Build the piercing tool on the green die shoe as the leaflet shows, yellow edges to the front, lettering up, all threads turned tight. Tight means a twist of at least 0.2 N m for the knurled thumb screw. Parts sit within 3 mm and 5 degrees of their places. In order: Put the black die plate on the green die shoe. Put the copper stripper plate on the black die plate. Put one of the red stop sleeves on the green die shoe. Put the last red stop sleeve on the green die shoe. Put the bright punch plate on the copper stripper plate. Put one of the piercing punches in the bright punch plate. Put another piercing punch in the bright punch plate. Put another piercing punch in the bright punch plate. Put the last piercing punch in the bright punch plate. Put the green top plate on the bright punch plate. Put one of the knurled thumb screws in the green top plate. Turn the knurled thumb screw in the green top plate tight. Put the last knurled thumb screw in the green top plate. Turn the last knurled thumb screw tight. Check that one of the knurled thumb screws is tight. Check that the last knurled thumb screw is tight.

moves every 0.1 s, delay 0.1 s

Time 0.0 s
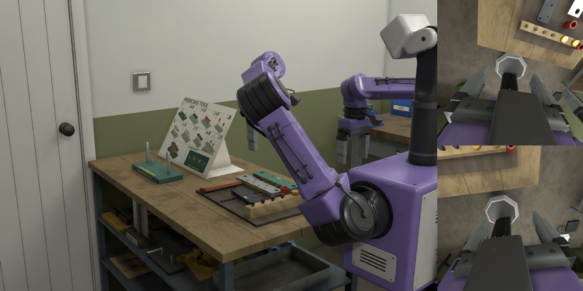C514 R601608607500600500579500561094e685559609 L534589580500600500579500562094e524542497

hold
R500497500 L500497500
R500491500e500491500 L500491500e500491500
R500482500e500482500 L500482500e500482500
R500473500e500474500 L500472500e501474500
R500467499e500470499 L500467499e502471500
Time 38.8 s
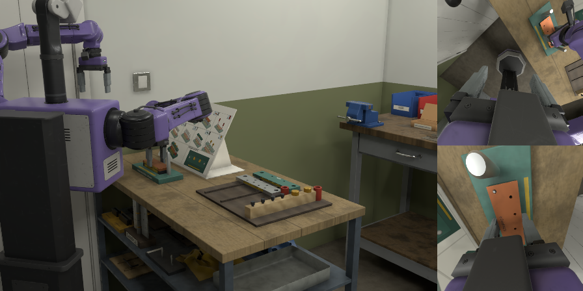C514 R435646725497600498417497445050e481573657 L382569711500600500597500477094e311521666

hold
R500501500
R500495500
R500483500
R503465498500501500500
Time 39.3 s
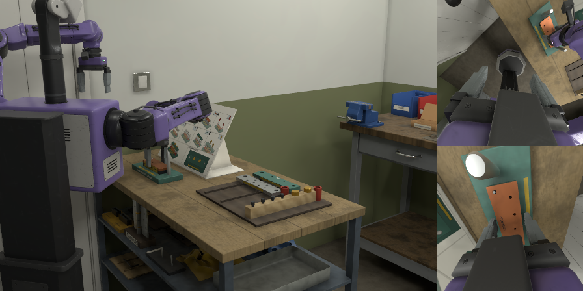C514 R435646725497600498417497445060e481573657 L382569710500600500597500477094e311521666

R508446495500504500500e509475489
R519440487500510500500e518471480
R534446476500517500500e529471469
R548462466499524499500e538478459
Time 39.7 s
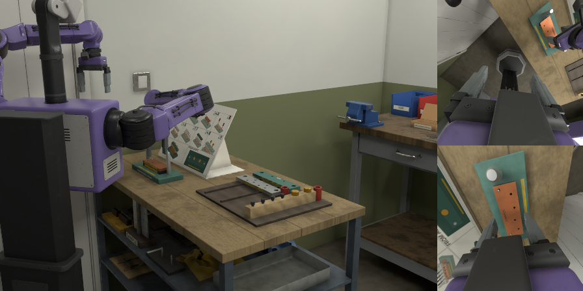C514 R437633723497600499415497448060e484566654 L382569710500600500597500477094e311521666

R558480460499529499500
R562493457499531499500
R564501456499532499500
R564503455498532500500
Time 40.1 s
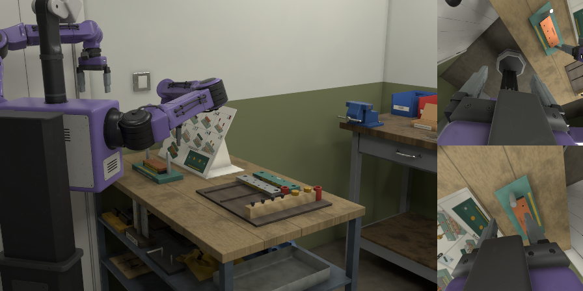C514 R453624712498600500404498473060e496561640 L382569710500600500597500477094e311521666

R564504455498533500500
R564504454498533500500e529513440
R564505454499533499500e525518440
R564505454499532499500
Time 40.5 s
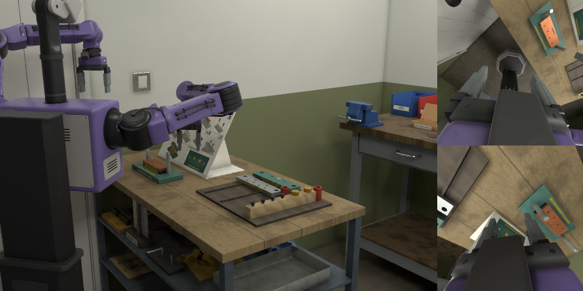C514 R473624699498600500400498507060e507562622 L382569710500600500597500477094e311521666

R564505455499532499500
R564504455499532499500
R564504455499533499500
R564505455499533499500
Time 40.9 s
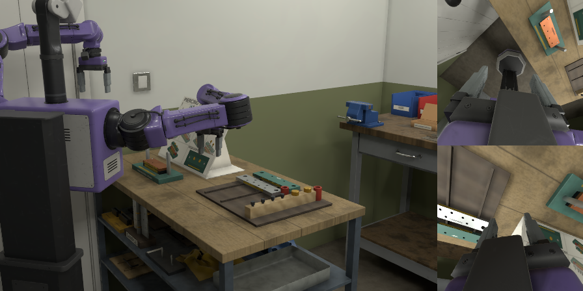C514 R493625685498600500409498541060e513569603 L382569710500600500597500477094e311521666

R565505455499533499500
R565505455499533499500
R565505454499533499500
R565505454498532499500
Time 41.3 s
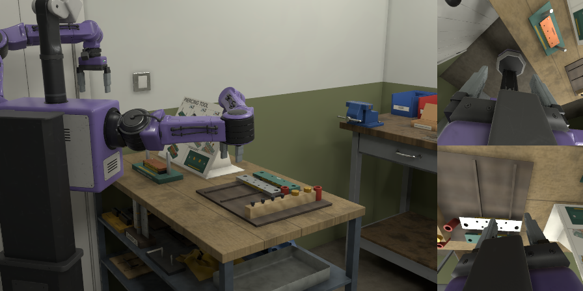C514 R513627672499600501428499570060e514578588 L382569710500600500597500477094e311521666

R565505454499532499500
R565505454499533499500
R565505454499533499500
R563509456499532499500
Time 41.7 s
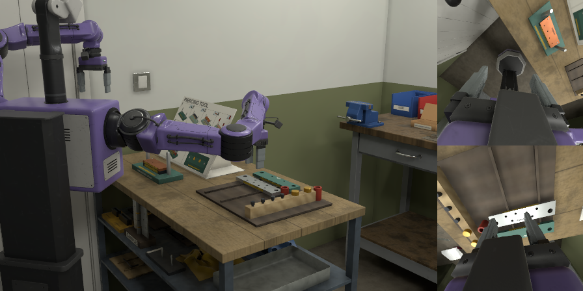C514 R533628658499600501456499590060e511586578 L382569710500600500597500477094e311520666

R557517460499529499500
R546525467499523499500
R530531478500515499500
R517528487500508499500
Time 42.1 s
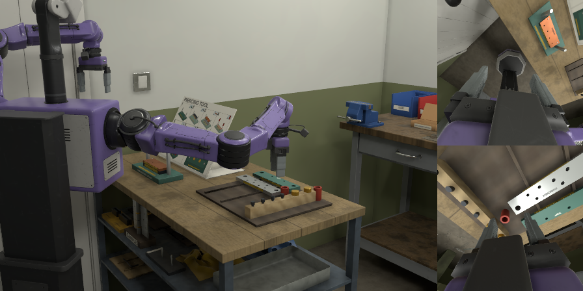C514 R551632646500600500486500599060e510589574 L382569710500600500597500477094e311520666

R508519494
hold
hold
hold
